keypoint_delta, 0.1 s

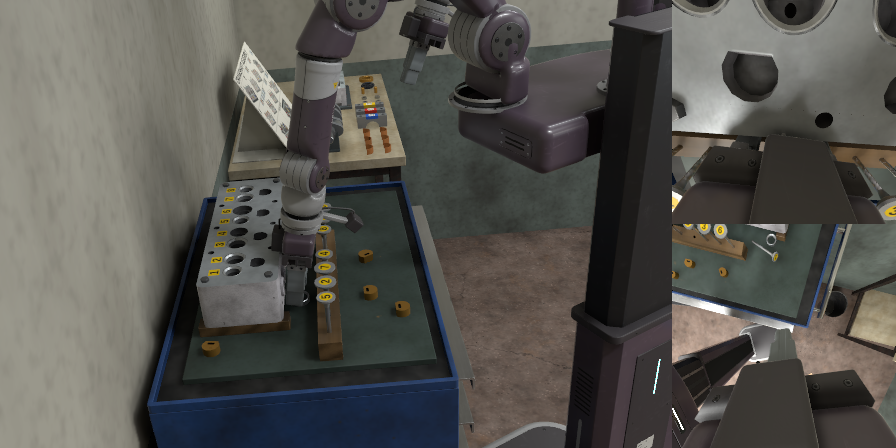R 112 463 1430, -36 92 -18, -45 0 89, 0. L -122 696 1043, -16 99 0, 5 1 100, 50. Base. Camera 736, -4 48 87, 100 8 0

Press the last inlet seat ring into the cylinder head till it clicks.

R500500500 L501508500498499501498500501 B500500500
